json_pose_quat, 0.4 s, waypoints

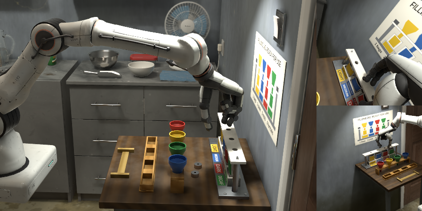R 789 61 164, 4 -2 -100, 75 66 2, 53, tips 21 29 176, 34 103 178, 9 104 178, -14 57 93, -30 56 84. Base. Camera 754 -1206 694, -12 93 -35, 99 13 1
{"arm": {"position": [0.789, 0.061, 0.164], "rotation": [0.023, 0.415, 0.910, 0.001], "gripper": 0.053, "thumb": [0.021, 0.029, 0.176], "index": [0.034, 0.103, 0.178], "middle": [0.009, 0.104, 0.178], "ring": [-0.014, 0.057, 0.093], "little": [-0.030, 0.056, 0.084]}, "base": [0.000, 0.000, 0.000]}

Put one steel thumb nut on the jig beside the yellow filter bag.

{"arm": {"position": [0.759, 0.054, 0.163], "rotation": [0.008, 0.188, 0.982, 0.003], "middle": [0.009, 0.103, 0.178], "little": [-0.030, 0.055, 0.084]}}
